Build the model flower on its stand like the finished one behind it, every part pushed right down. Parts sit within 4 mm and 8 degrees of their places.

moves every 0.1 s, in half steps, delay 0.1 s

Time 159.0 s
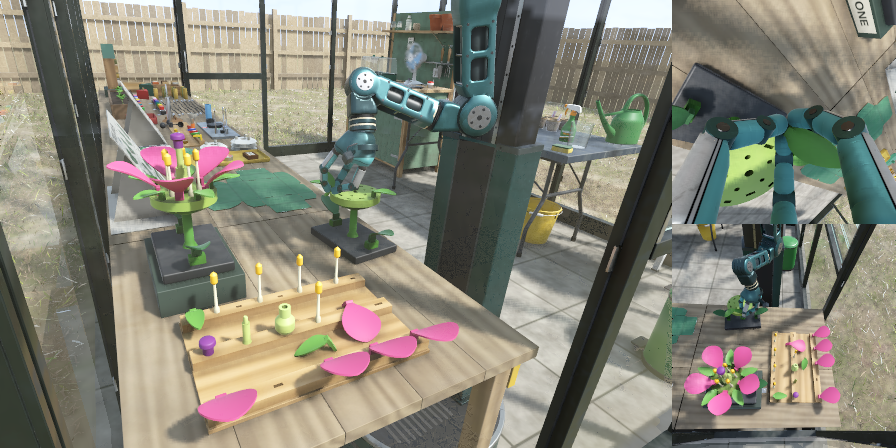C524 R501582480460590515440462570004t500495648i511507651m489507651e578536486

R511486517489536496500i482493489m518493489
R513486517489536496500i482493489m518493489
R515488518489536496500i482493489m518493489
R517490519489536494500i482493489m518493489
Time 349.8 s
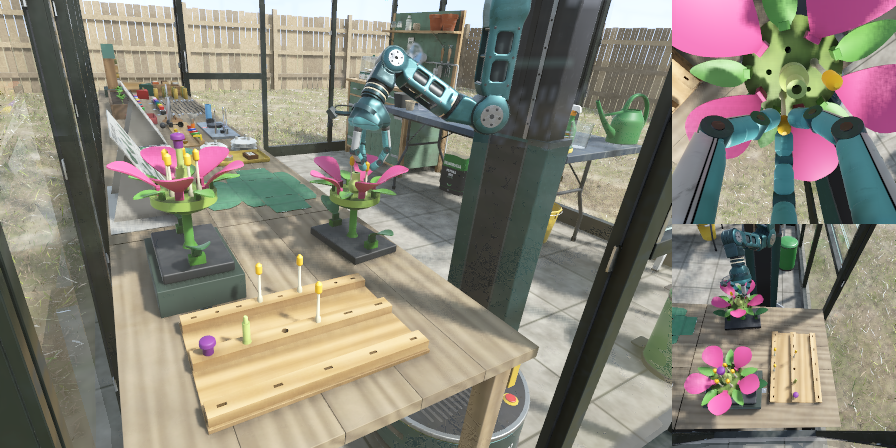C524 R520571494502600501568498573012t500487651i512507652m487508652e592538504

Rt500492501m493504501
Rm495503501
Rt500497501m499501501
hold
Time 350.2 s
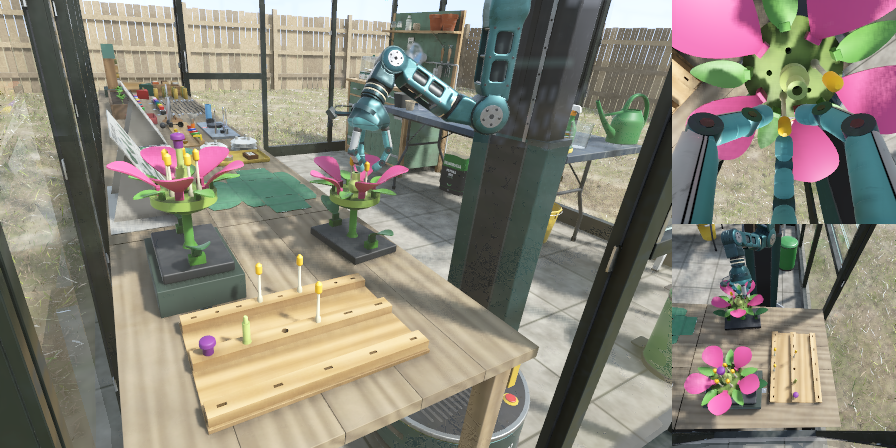C524 R520571494502600501568498574027t500479652i519511652m480511652e592538503

hold
R500494500
R500482500
R500468500
R499456502
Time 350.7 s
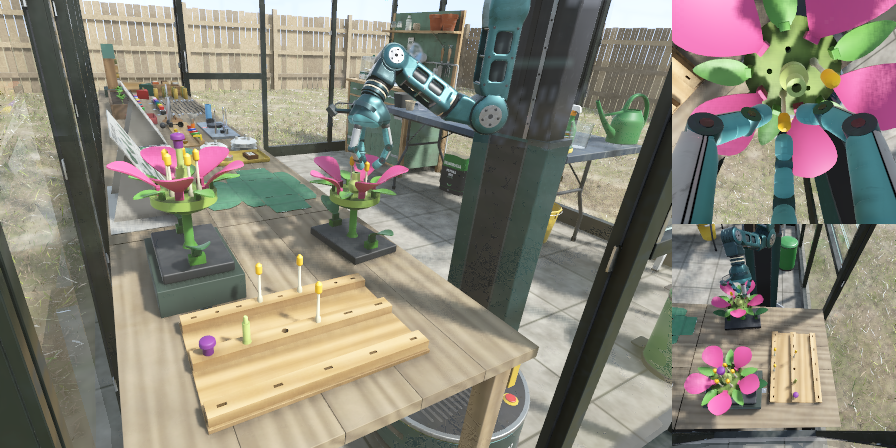C524 R520569494502600501568498574027t500478652i519511652m481511653e591538504

R487460483
R467476450499498496500
R451494423
R447510411499498496500
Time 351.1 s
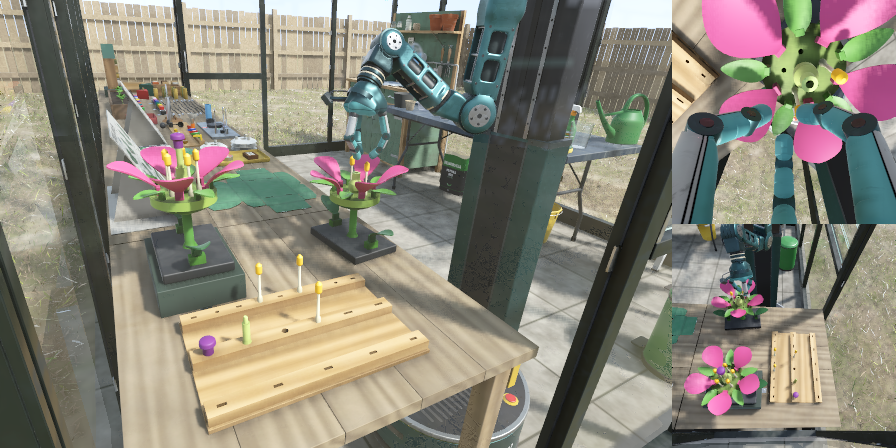C524 R516561488503600501567497574027t500478652i519511652m481511653e584538504

R449522407499498496500
R453530406499498497500
R454536409
R457540412
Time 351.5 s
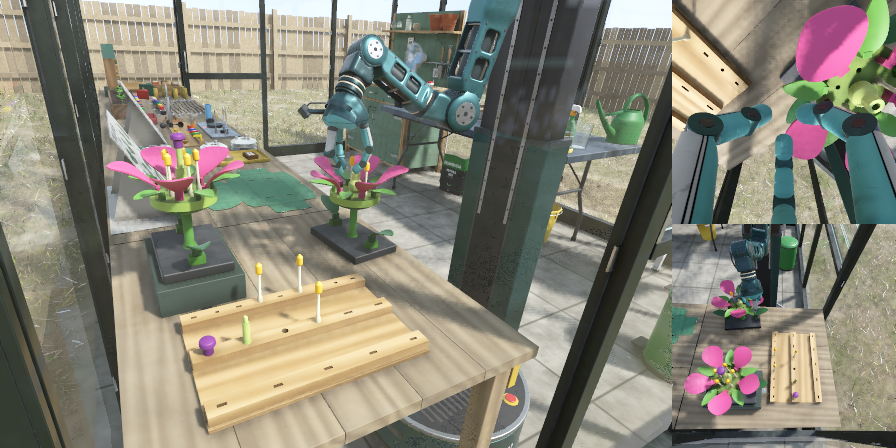C524 R507566470506600502566495575027t500478652i519511652m481511653e572537499

R457546412499500504500
R459550415498500506500
R459552415497500508500
R458554417497502508500
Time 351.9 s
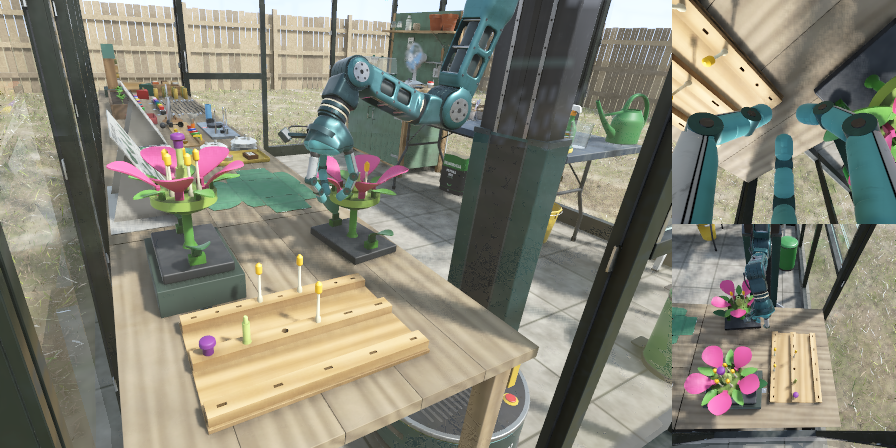C524 R497576449504600502566496575027t500478652i519511652m481511653e564534492

R457552419498502506500
R457550425498502506500
R459542438
R467532456499502504500
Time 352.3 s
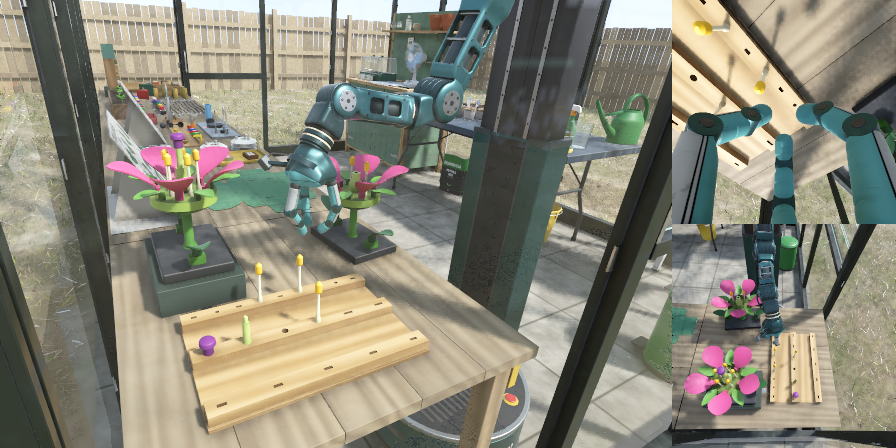C524 R488587432501600501567498574027t500478652i519511652m481511653e555529483

R478520473
hold
hold
hold
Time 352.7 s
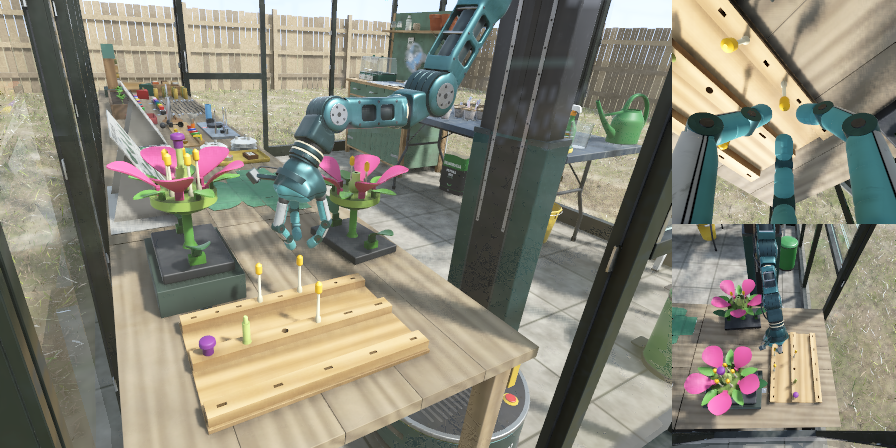C524 R485590427500600501567499574027t500478652i519511652m481511653e550525477

hold
R497520501
R497538501
R497542501
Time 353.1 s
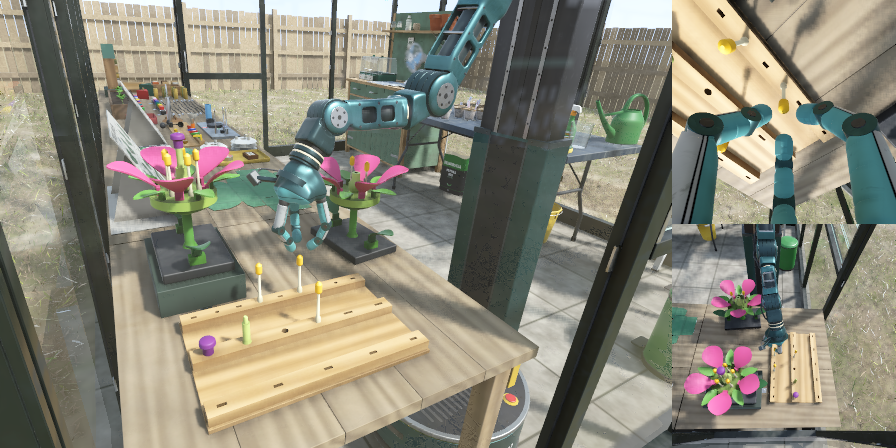C524 R484593428500600501567499574027t500478652i519511652m481511653e550525478

R500534500
R500526500
R500520500
hold
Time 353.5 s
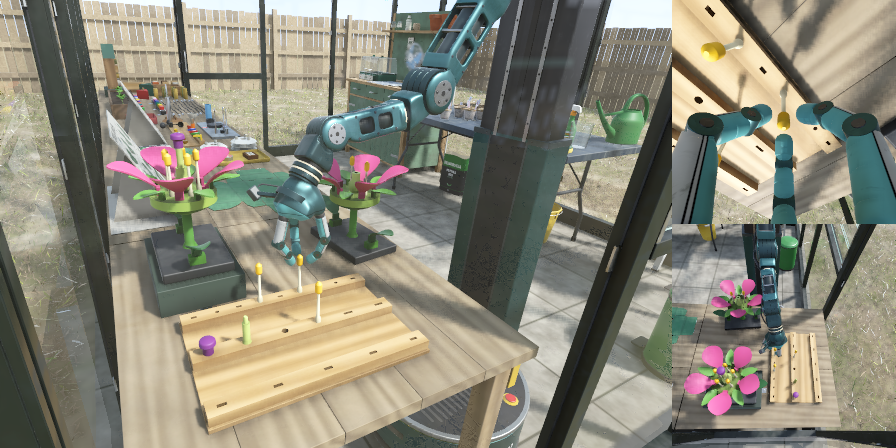C524 R484599428500600501567499574027t500478652i519511652m481511653e548524477

R500504500
hold
hold
Rt500502500i498499500m503498500
Rt500505500i496498500m505497500
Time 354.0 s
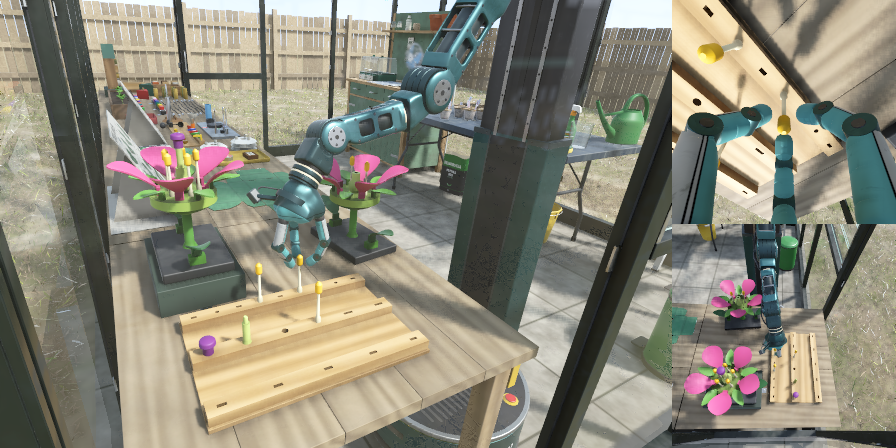C524 R484601428500600501567500574027t500478652i519511652m481511653e548523476

hold
Rt500505500i496498500m505497500
Rt500505500i496498500m505497500
Rt500505500i496498500m505497500
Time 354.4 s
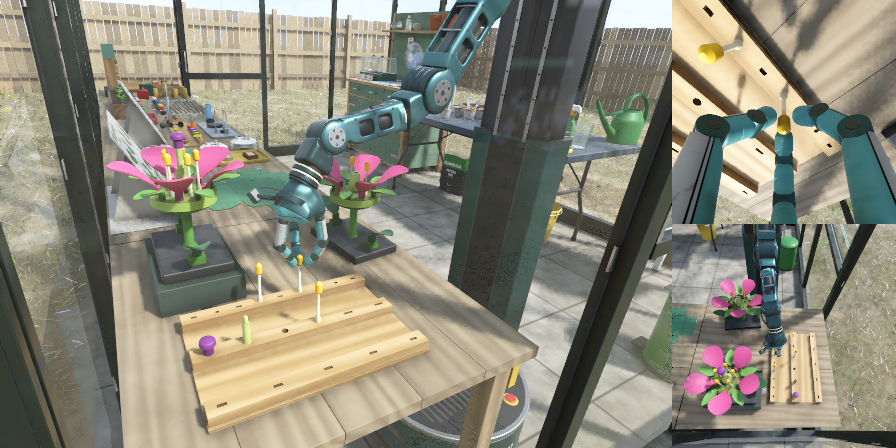C524 R484601428500600501567500574017t500484652i515509652m486508653e548524476

Rt500505500i496498500m505497499
Rt500505500i496498500m505497499
Rt500504498i495497498m506497497
Rt500511494i485491491m516491490
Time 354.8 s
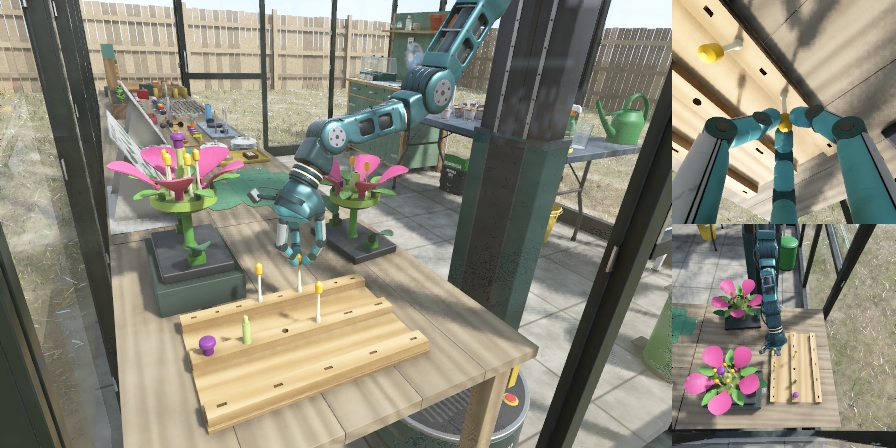C524 R484601428500600501567500574009t500488653i513507653m490506653e548524476

Rt500518488i476486482m524486481
Rt500520488i475485481m526485480
R500498500t500519488
R500490500
R502478501
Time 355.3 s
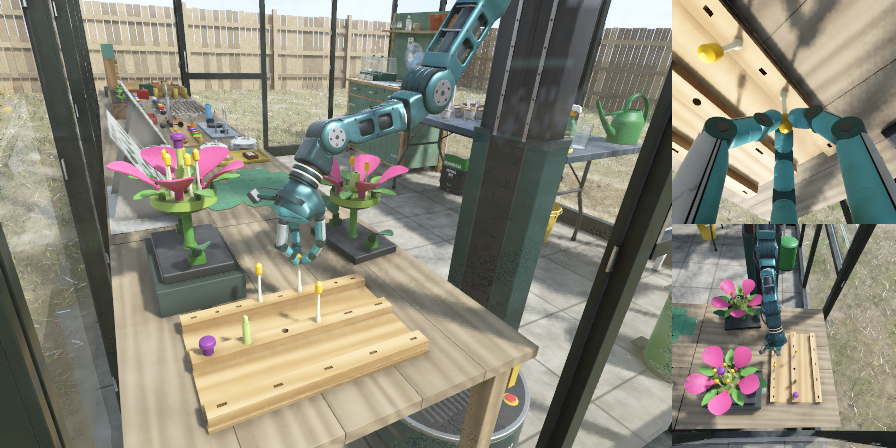C524 R484601428500600501567500574006t500489652i512507652m491505652e548524476

R500462500
R499450502
R505434508
R514420520
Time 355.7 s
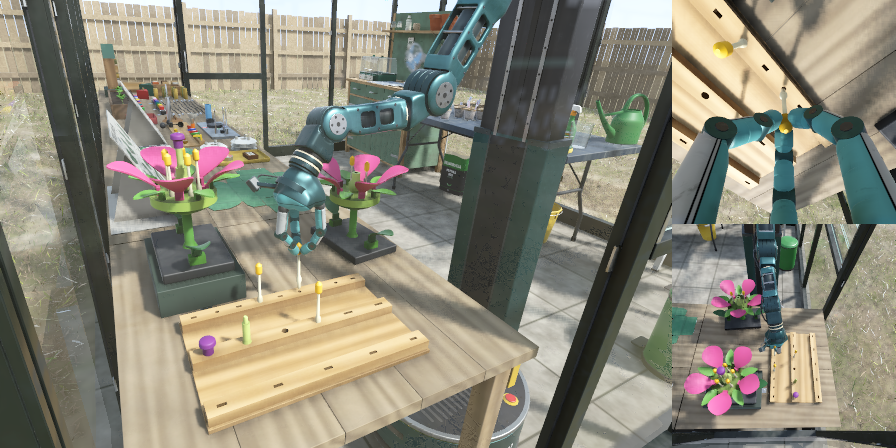C524 R484593428500600500567500574006t500489651i512507652m491505652e550525478

R518412538498500499500
R518412556
R518414568497502497500
R515418576498504495500
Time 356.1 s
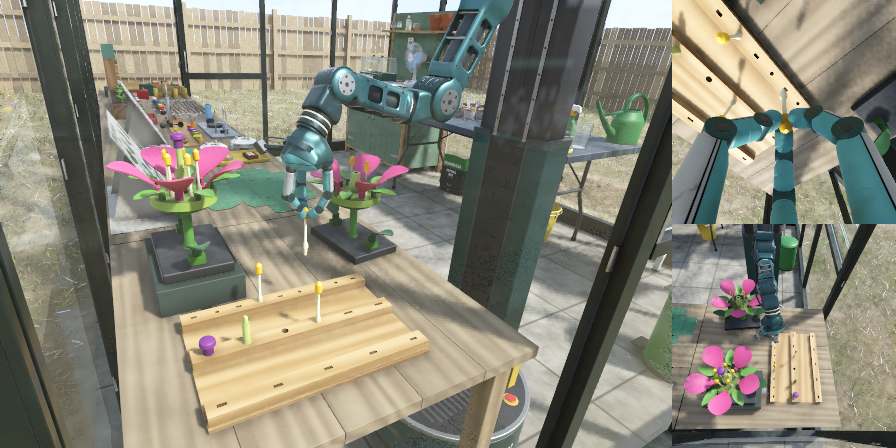C524 R487578433499600499567501574006t500489651i512507652m491505652e555529483

R514422579498504495500
R515424582496504494500
R518428585496504494500
R521432588498506495500m525486482
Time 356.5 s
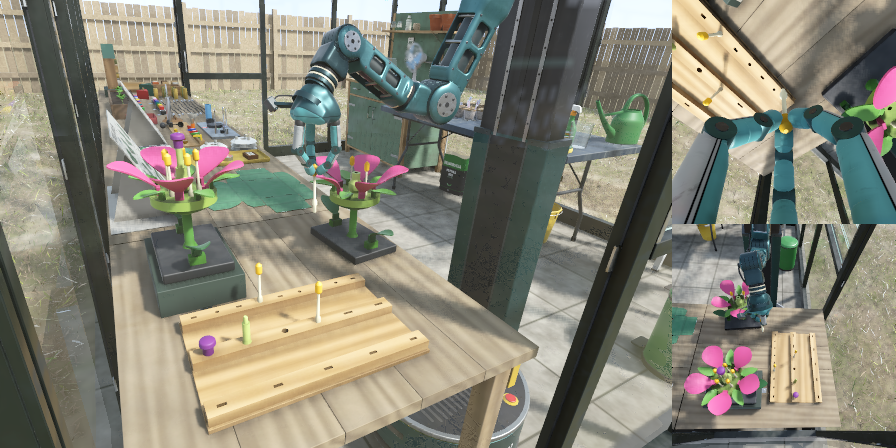C524 R491559451502600496570502572006t500489651i512507652m491505652e556531490

R527440591499506497500
R532450594501506498500
R539466597503508499500
R546482597504510499500
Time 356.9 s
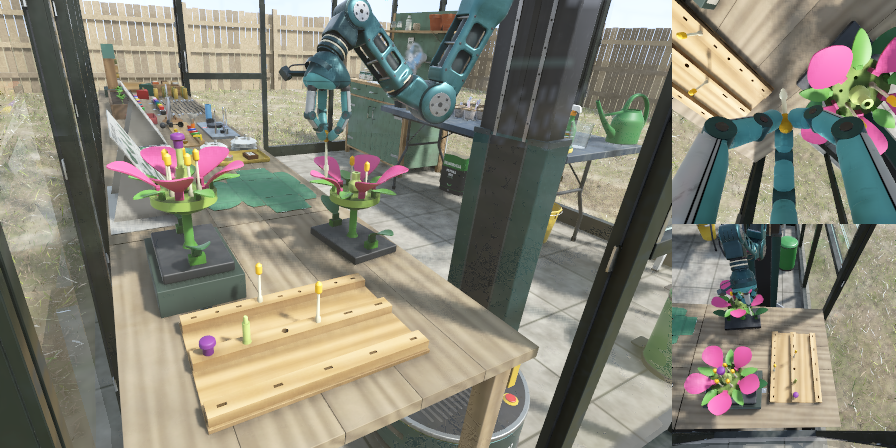C524 R495547468503600494572502569006t500489651i512507652m491505652e556532497

R554496596506510502500
R562506593508508503500
R566516583508508503500
R565522573506510502500
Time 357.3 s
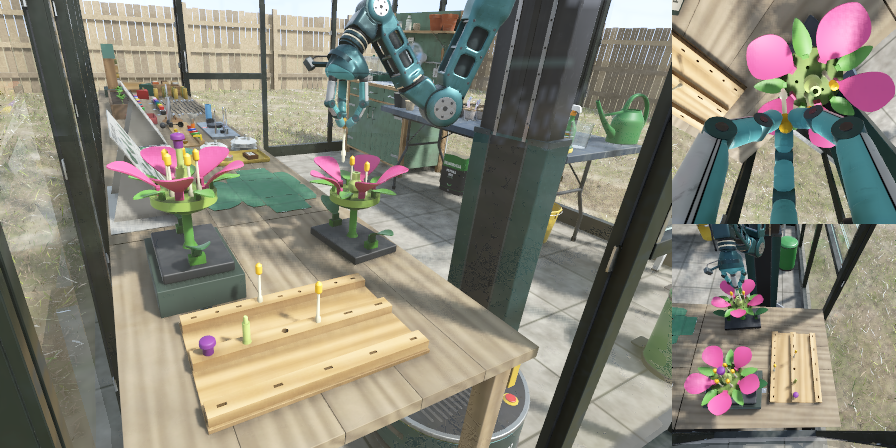C524 R505544488501600496577502564006t500489651i512507652m491505652e565535504

R559522553504508499500
R548516532503506497500
R527508514
R507504505
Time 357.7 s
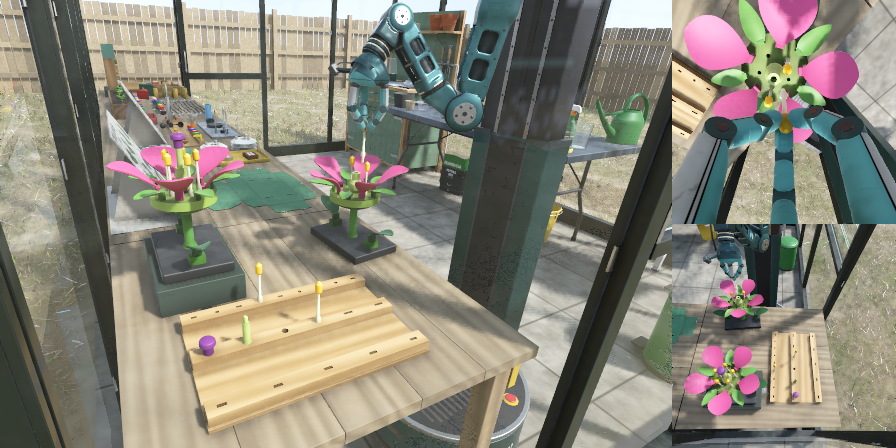C524 R520548503500600500581500559006t500489651i512507652m491505652e579538505

hold
hold
Rt500518489i475486481m525487482
hold
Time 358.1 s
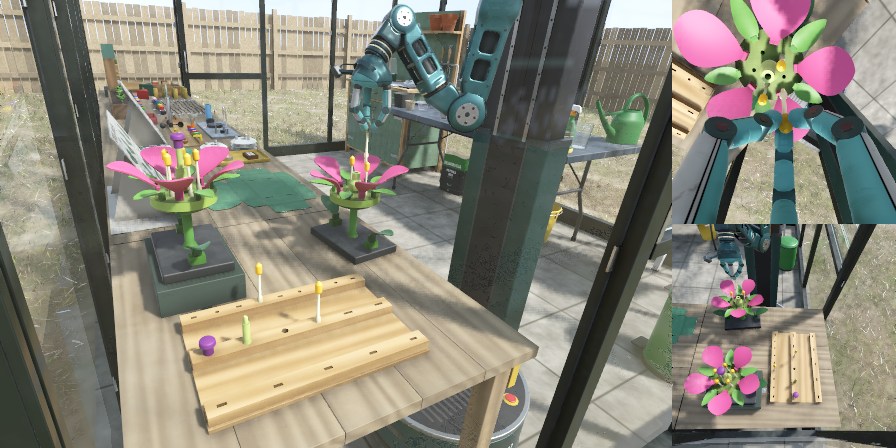C524 R520548503500600500581500559006t500489651i512507652m491505652e580538505

R502514501502500501500
R503542499
R503560497504502501500
R503564497504502501500
